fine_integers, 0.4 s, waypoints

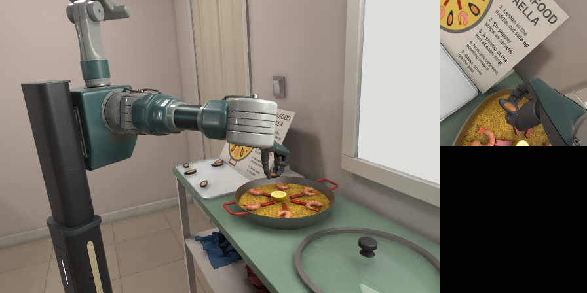R 437 -348 81, -1 1 -100, 98 -20 -1, 23, tips 14 28 124, 24 66 125, 6 67 125, -10 41 58, -22 41 52. Base. Camera -451 -848 475, 75 61 -27, 61 -79 -7
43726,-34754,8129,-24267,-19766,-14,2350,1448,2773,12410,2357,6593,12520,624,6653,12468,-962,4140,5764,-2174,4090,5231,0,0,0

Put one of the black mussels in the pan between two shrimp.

43046,-46358,7975,-20119,-24088,-35,862,1568,3293,12272,2367,6303,12445,612,6484,12419,-967,4166,5732,-2124,4029,5292,-4,13,-1
